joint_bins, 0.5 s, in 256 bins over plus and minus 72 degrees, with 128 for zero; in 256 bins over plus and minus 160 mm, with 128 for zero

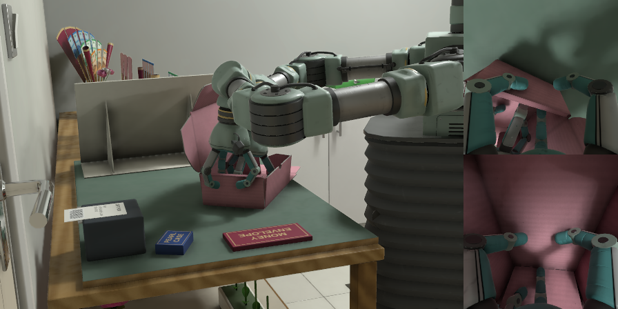R joints 87 4 -95 82 -124 91 83, 519 87 25, 10 13 -99, -86 52 -2, 77, tips 0 -31 133, 28 16 133, -67 38 147. L joints 82 40 -79 103 -139 115 84, 526 198 68, 12 -1 -99, 49 87 5, 52, tips 0 30 133, 27 -14 133, -36 -19 141. Torso joints 241. Base. Camera 90 1405 439, 32 -92 -23, -95 -32 -4

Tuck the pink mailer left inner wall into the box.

128 128 128 128 128 128 128 144 128 128 128 128 128 128 133 126 130 128 128 128 128 128 128 128 80 128 128 128 127 127 128 133 130 124 128 128 128 128
